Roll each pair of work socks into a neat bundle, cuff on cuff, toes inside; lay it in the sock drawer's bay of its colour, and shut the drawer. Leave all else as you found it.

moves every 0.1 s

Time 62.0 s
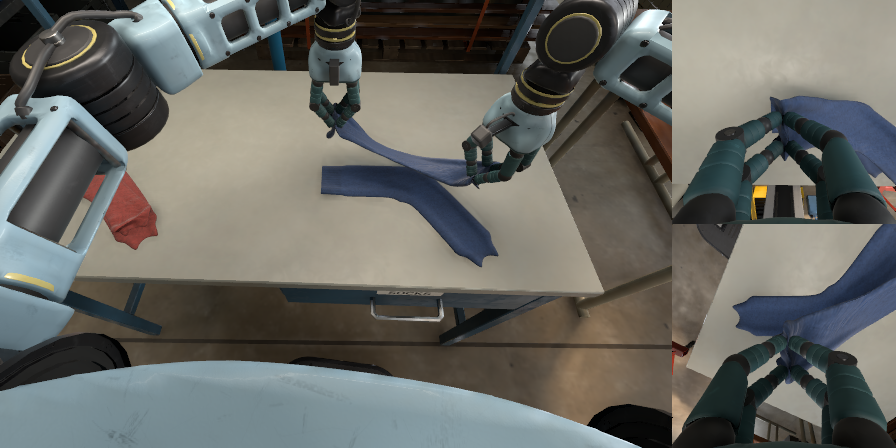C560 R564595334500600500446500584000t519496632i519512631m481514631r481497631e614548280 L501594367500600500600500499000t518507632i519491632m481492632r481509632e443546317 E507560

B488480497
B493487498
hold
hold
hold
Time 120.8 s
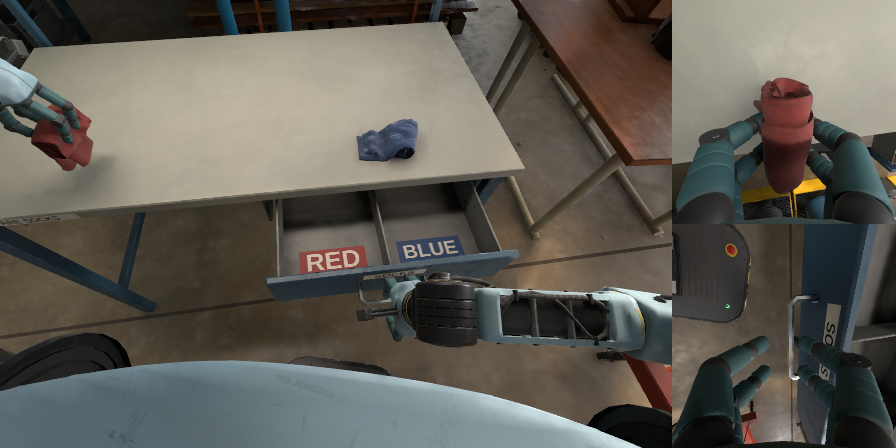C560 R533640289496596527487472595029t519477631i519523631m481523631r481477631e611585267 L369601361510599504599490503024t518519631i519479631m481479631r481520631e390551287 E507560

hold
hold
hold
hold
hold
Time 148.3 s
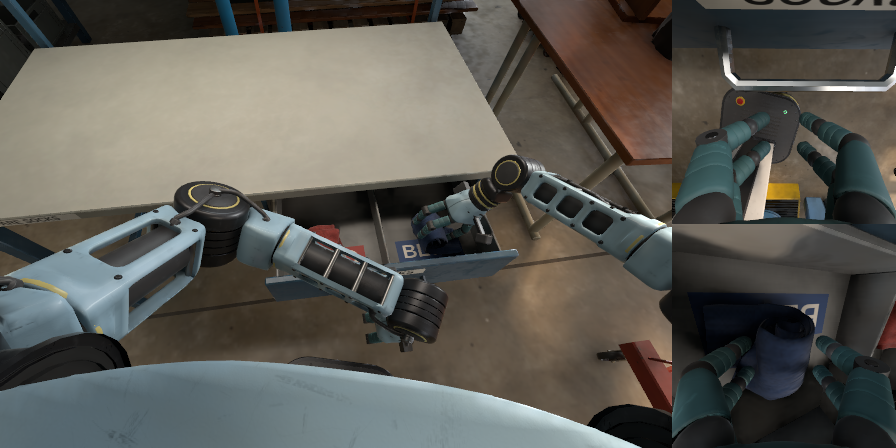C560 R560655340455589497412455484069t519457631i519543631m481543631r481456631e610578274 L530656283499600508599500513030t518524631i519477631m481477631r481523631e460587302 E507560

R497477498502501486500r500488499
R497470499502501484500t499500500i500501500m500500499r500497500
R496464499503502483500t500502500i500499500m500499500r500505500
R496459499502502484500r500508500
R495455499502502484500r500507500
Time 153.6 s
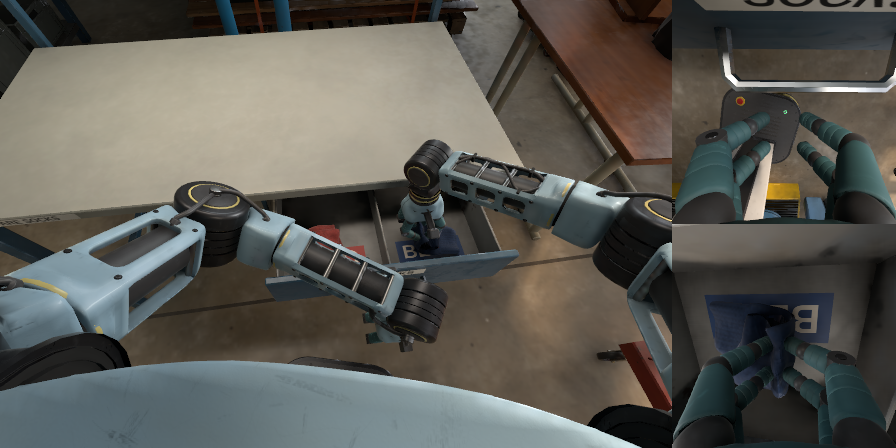C560 R551654339513599495402512487007t519483629i519507629m481505628r481482629e594574289 L530656283499600508599500513030t518524631i519478631m481477631r481523631e460586302 E507560

R499465499498500512500i500483491m500485492r500518493
R496473499498500512500m500484492
R494488499498500514500t500512496i500482491
R494503499498500516500
R495512499498500517500r500518493
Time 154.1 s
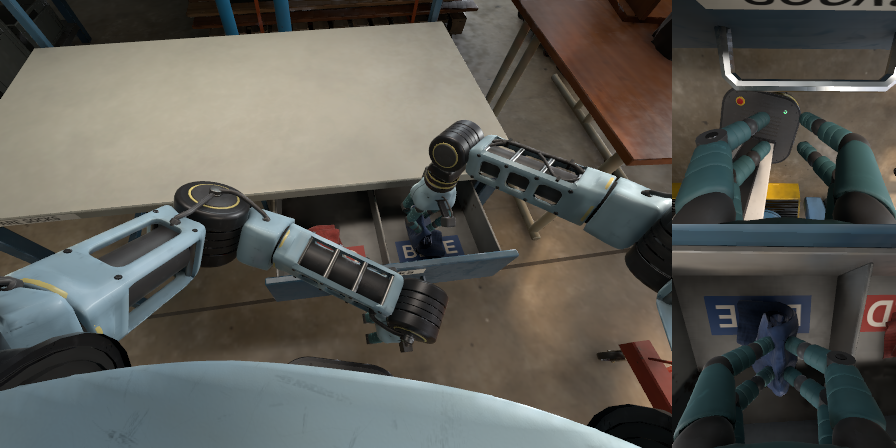C560 R550646339493599492401492487007t519484629i519508629m481506629r481483630e601573286 L530656283499600508599500513030t518524631i519477631m481477631r481523631e460587302 E507560

R499515499498500519500i500481490m500483491
R505516499498500520500t500512496
R513515500498500521500
R518515501498500522500r500518493
R521514502498500521500i500480489m500482490
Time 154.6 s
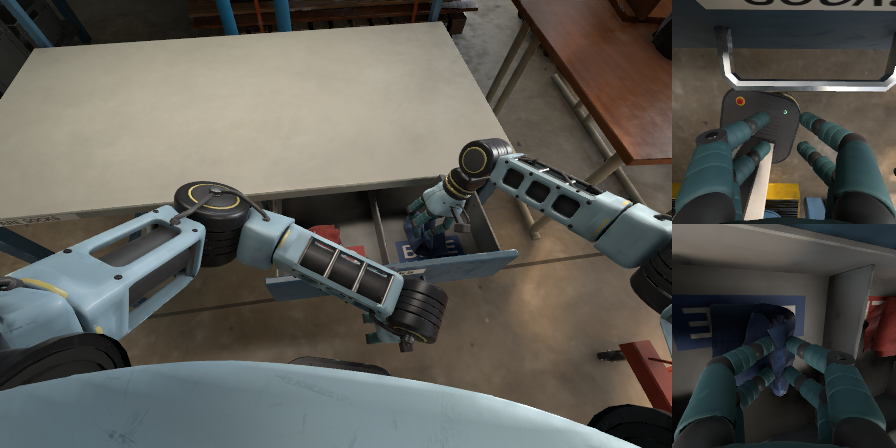C560 R552652339465593488408463487007t519485629i519508630m481506629r481484629e604578281 L530656283499600508599500513030t518524631i519478631m481477631r481523631e460587302 E507560

R519513502498500518500
R515509501499500513500t500509496i500483491m500485492r500515494
Rt500499500i500499498m500501499r500503499
R503503499500500501500t500487502i500517501m500519502r500488502
R500501499500500497500t500482502i500523501m500524501r500482502
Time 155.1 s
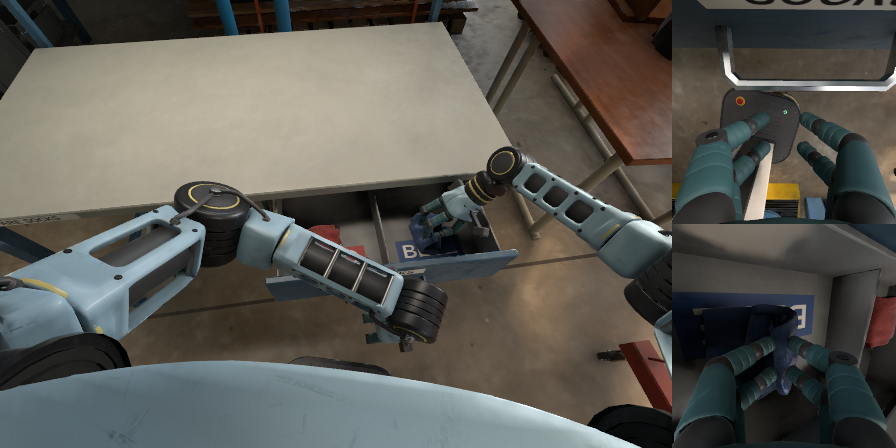C560 R557655340449585486416447488012t519484629i519512630m481511630r481486629e604581279 L530656283499600508599500513030t518524631i519478631m481477631r481523631e460587302 E507560

R500500499500500495500t500481501i500524500m500525500r500479502
R500500499500500494500t500483501i500515500r500478502
R501498499501500491500t500484501m500508500r500479501
R501492499501500486500t499481500i500506500m500506500r500476500e505487505
R502484499502500480500t499481500r500476500
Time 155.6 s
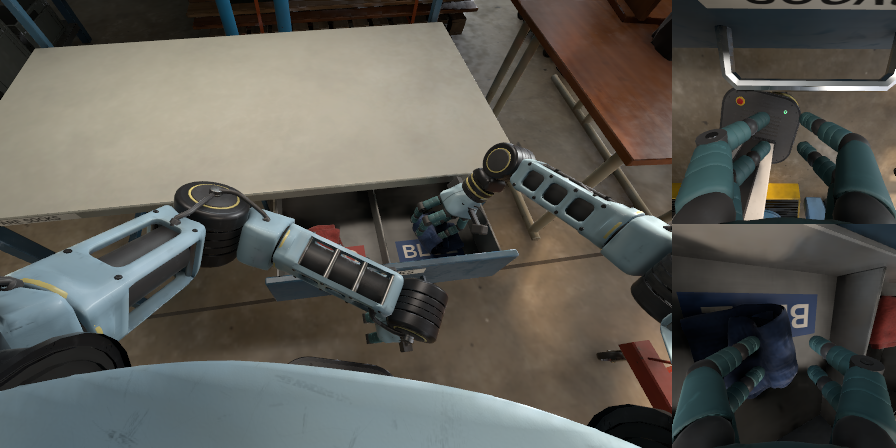C560 R558653340457590488411456488053t519465631i519535631m481535631r481466630e606579279 L530656283499600508599500513030t518524631i519477631m481477631r481523631e460587302 E507560

R502476499502500477500r500480499
R501468499503500477500t500484498i500510500m500509500r500480497
R499461498502500481500t500494500r500494500
R497456499502500484500t501502501r500504501
R496454499501500486500t500508501m500504500r500510502
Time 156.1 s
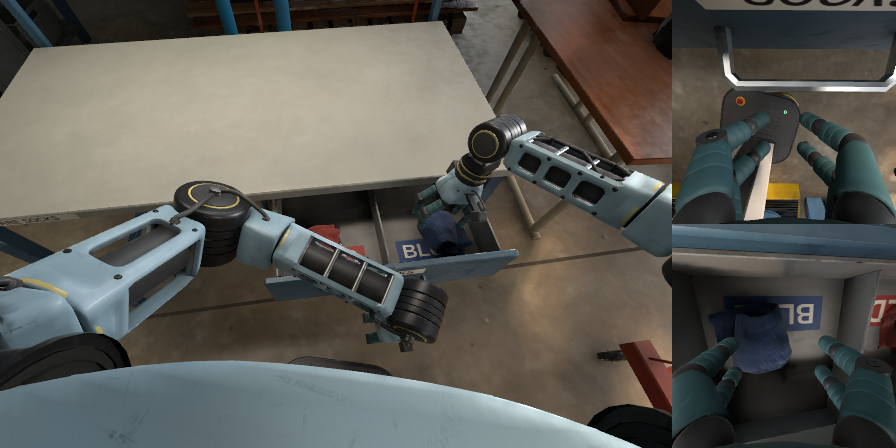C560 R559640340486599491402485487082t518447630i519545631m481544631r481445630e608570282 L530656283499600508599500513030t518524631i519477631m481477631r481523631e460586302 E507560

R495451499501500488500
R494449499501500489500t500504500
R494456498501500492500
R496473499
R498488499
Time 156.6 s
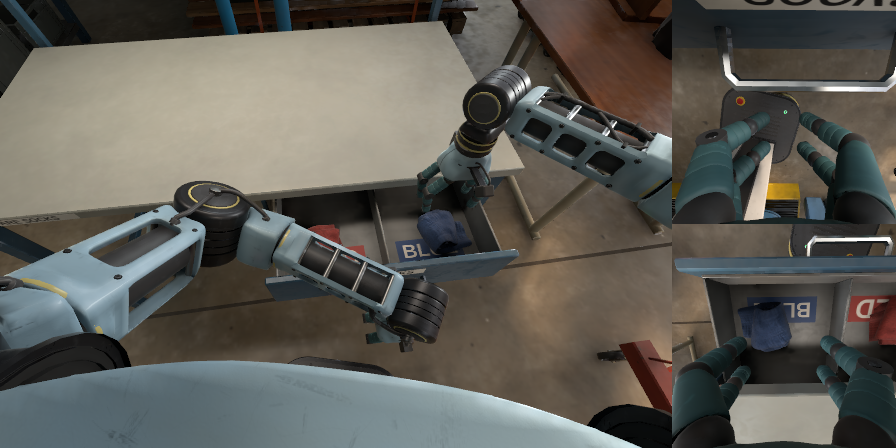C560 R558622340500600494401499487076t518454631i519546631m481546631r481453631e607562285 L530656283499600508599500513030t518524631i519477631m481477631r481523631e460586302 E507560

hold
R499499499
hold
R498502499500499499500t500506500i500495500m500495500r500506500
R496506499500498499500
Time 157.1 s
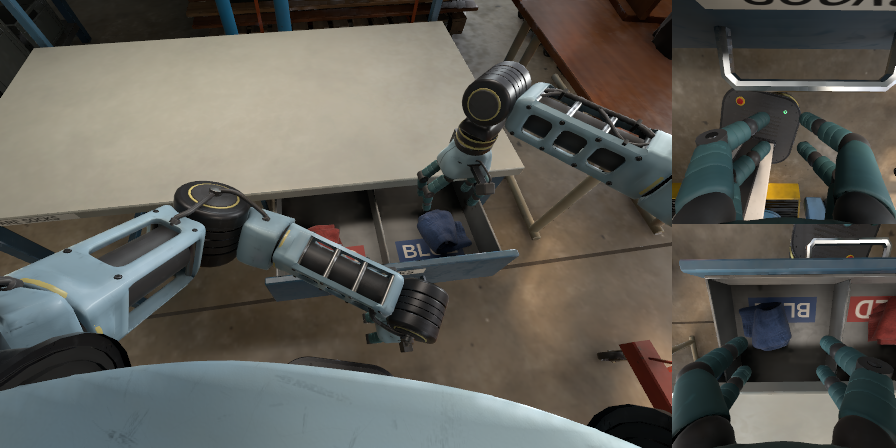C560 R557621340501600493401500486072t518456631i519544631m481544631r481455631e607562285 L530656283499600508599500513030t518524631i519477631m481477631r481523631e460586302 E507560

R495509499501498499500t500506500i500495500m500495500e497501502
R494511498501498500500t500506500i500495500m500495500r500505500e497501502
R494512498501497500500t500506500i500495500m500495500r500505500
R495513498501497499500t500505500i500495500m500495500r500505500
R495513499501497499500t500505500i500495500m500495500r500505500
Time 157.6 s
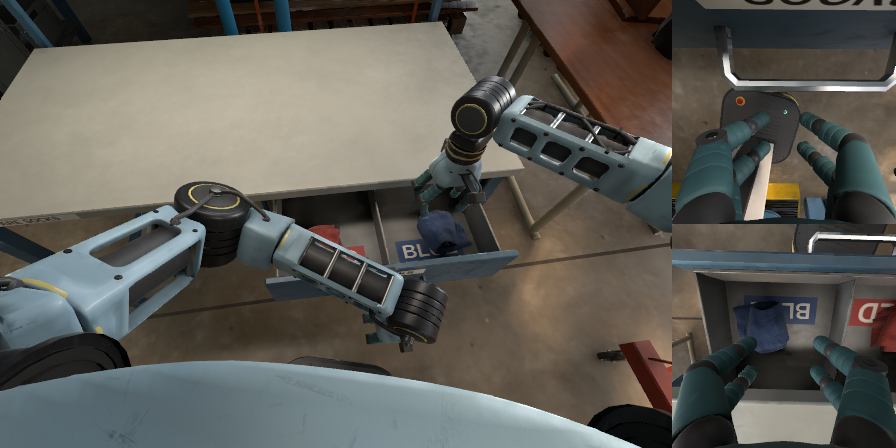C560 R556627340502600494402501483056t518465631i519538631m481538631r481462631e606563286 L530656283499600508599500513030t518524631i519477631m481477631r481523631e460587302 E507560

R495513499501498499500t500505500i500495500m500495500r500505500
R495513499501498499500t500505500i500495500m500495500r500505500
R495514498501497499500t500505500i500495500m500495500r500505500
R494514498501497499500t500505500i500495500m500495500r500505500
R495515498501497499500t500505500i500495500m500495500r500505500
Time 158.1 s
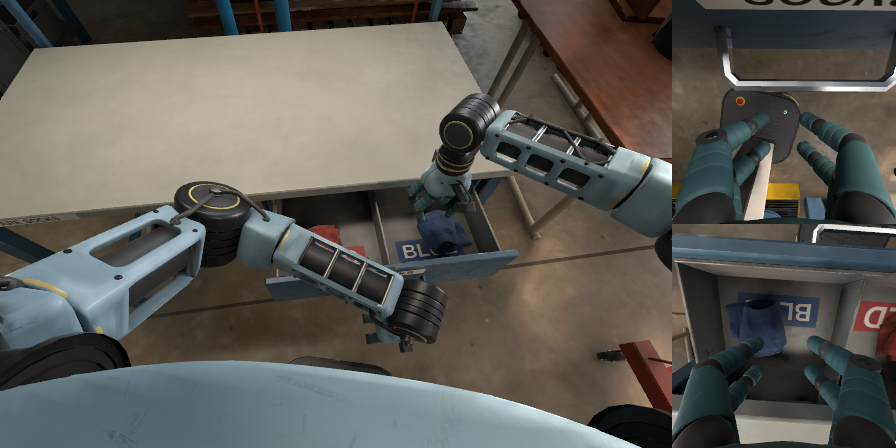C560 R554633339503600496402502479043t518472631i519531631m481531631r481469631e604566287 L530656283499600508599500513030t518524631i519477631m481477631r481523631e460587302 E507560

R495515499501498499500t500504500i500495500m500495500r500505500
R495515499501498499500t500504500i500495500m500495500r500505500
R495514499502497499500t500504500i500495500m500495500r500505500
R495514498t500504500i500495500m500495500r500505500
R496515498501497499500t500504500i500495500m500495500r500505500
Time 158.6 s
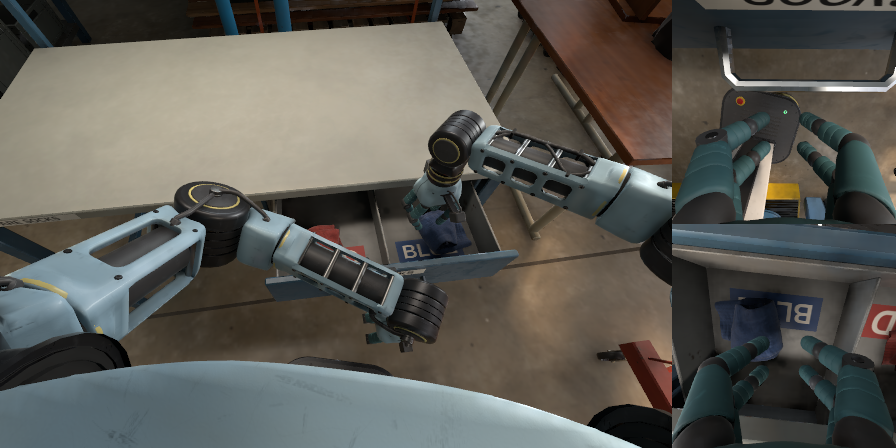C560 R552640339505600497403504475030t518478631i519524631m481524631r481475631e602569287 L530656283499600508599500513030t518524631i519477631m481477631r481523631e460587302 E507560

R496515499501497499500t500504500i500495500m500495500r500505500
R496517499501497499500t500504500i500495500m500495500r500505500
R496519499501497498500t500504500i500495500m500495500r500505500
R496521498501497498500t500504500i500495500m500495500r500505500
R496522499501497498500t500504500i500495500m500495500r500505500
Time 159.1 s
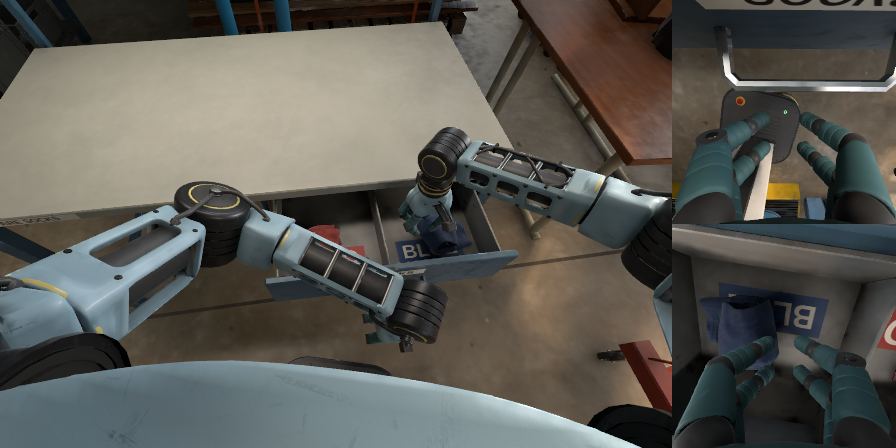C560 R551648339507600498404506471017t518484631i519518631m481518631r481482631e599572288 L530656283499600508599500513030t518524631i519477631m481477631r481523631e460587302 E507560

R496523498501497497500t500504500i500495500m500495500r500505500
R496523499501497497500t500504500i500495500m500495500r500505500
R497521499t500504500i500495500m500495500r500505500
R497518499501497498500t500501500i500498500m500498500r500501500
R500512499501497499500t500504498i500493497m500492497r500507497
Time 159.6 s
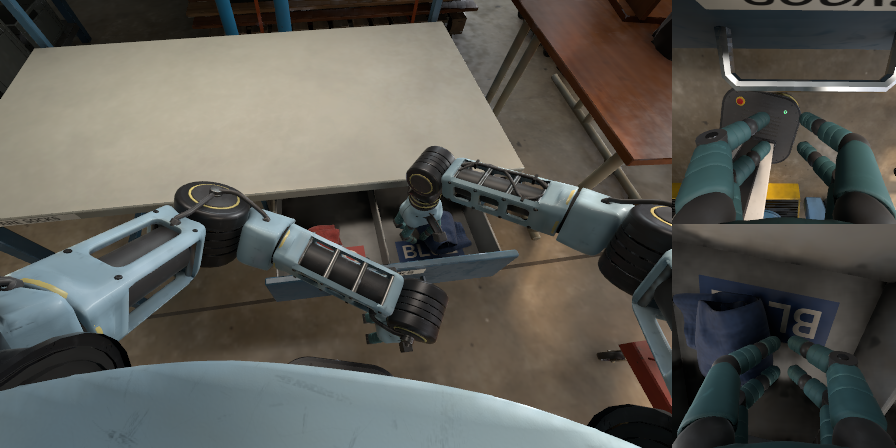C560 R550657339510599500406510467007t518489631i519512631m481512631r481488631e595576288 L530656283499600508599500513030t518524631i519477631m481477631r481523631e460587302 E507560

R504505500501497500500t500509496i500486494m500486494r500514494
R508500500500497501500t500511495i500483492m500483492r500517492
R511498500t500508497r500513494
R514496501499497502500i500490495m500489495r500510495
R516496501499498502500t500505498i500492496m500491495r500509496e511493496
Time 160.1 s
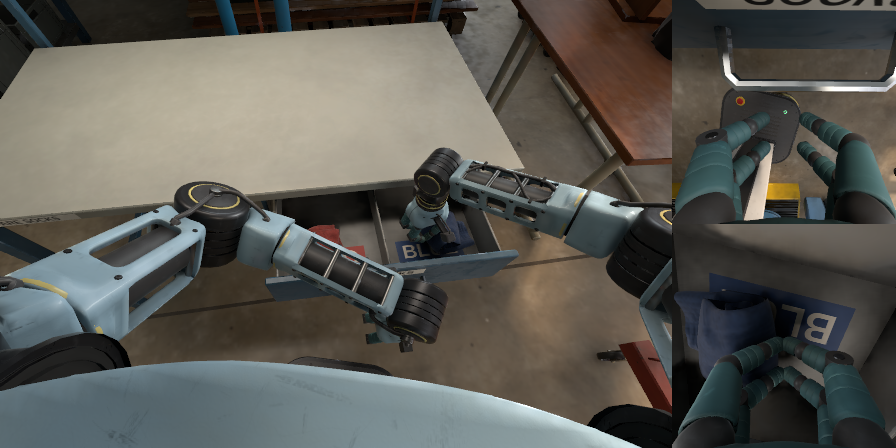C560 R554658339509600500407508463000t518494629i519505628m481505629r481494628e597576287 L530656283499600508599500513030t518524631i519477631m481477631r481523631e460587302 E507560

R517495502499497503500t500504499i500493497m500492497r500508497
R517495501m500493497r500507497
R515494501499498503500t500503499i500494498r500506498
R512494501499498502500i500495498m500494498
R508490501499500503500t500502500i500496499m500496499r500504499
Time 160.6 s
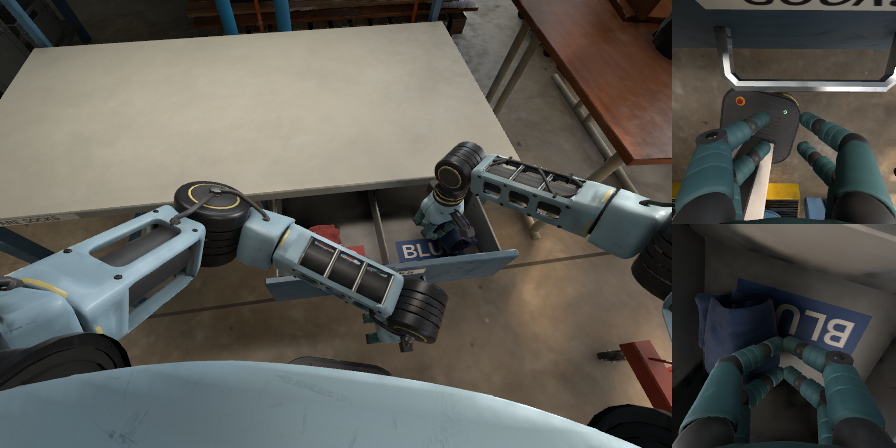C560 R560655340505600498408504460000t518493629i519506629m481506629r481494629e602573285 L530656283499600508599500513030t518524631i519477631m481477631r481523631e460586302 E507560

R502483500499503502500t500501500i500497499m500497499r500503499
R497475499499506503500i500498499m500498499r500502499
R494468499499508502500t500501500i500499500m500499500r500501500
R494460499499510502500t500499500i500501500m500501500r500499500
R493451498499512501500t500491501i500509501m500509501r500491501
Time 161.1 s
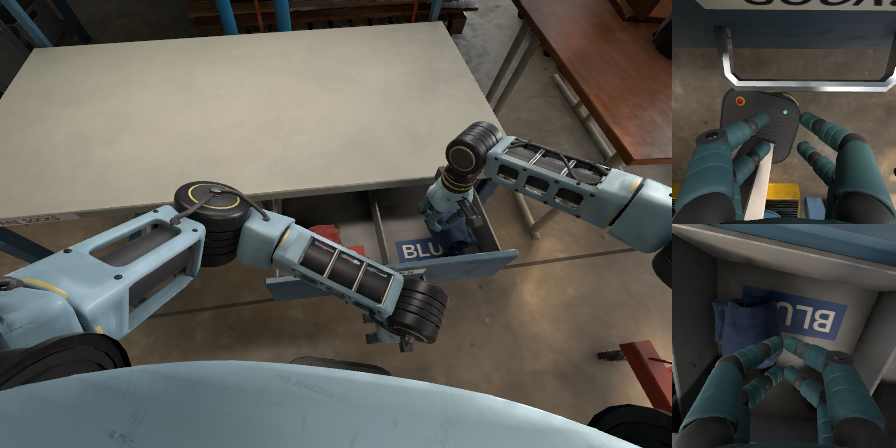C560 R559643340501600497405500470000t518492630i519507630m481507630r481492630e605570284 L530656283499600508599500513030t518524631i519477631m481477631r481523631e460586302 E507560

R493441498500513501500t500482501i500518501m500518501r500483501
R493435498500514500500t500481501i500520501m500520501r500481501e507475502
R495443498499512500500r500485501
R497464499499508500500
R498485499
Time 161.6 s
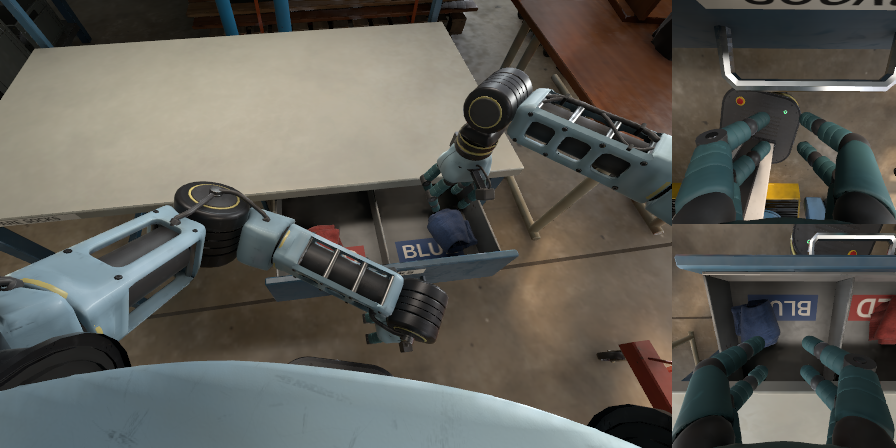C560 R558622340500600497401500486038t518473631i519527631m481527631r481473631e608561284 L530656283499600508599500513030t518524631i519477631m481477631r481523631e460587302 E507560

hold
hold
hold
hold
R508495493t500488500i500512500m500512500r500488500 L497501519504500500500
R518491487501500500500t500476500i500524500m500524500r500476500 L494502539507500501500
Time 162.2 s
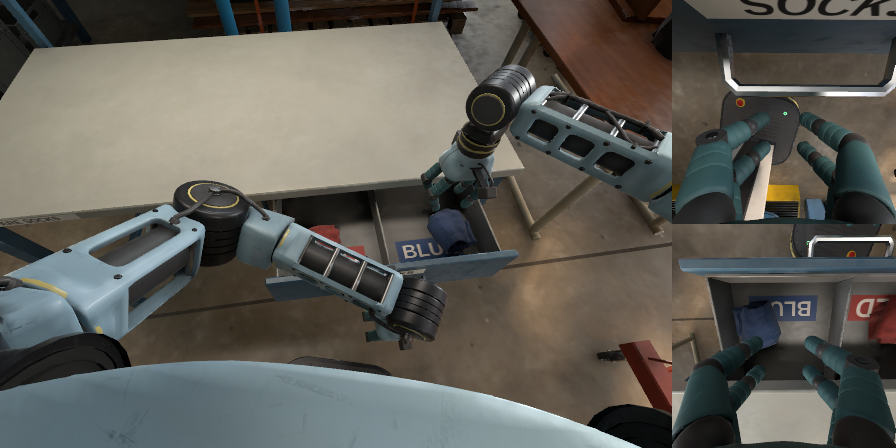C560 R559621339500600496401499486049t518467631i519532631m481532631r481468632e609561284 L530656286499599510599500513030t518524631i519478631m481477631r481523631e460586302 E507560

R526488482t500472500i500529500m500529500r500471500 L493503554509500501500
R528488480502500500500 L492503555509500501500
R528488480t500490499 L492503559510500501500i500499501
R527488481501500500500r500495499 L492503557509500501500
R528488481 L492503555509500501500t501500500
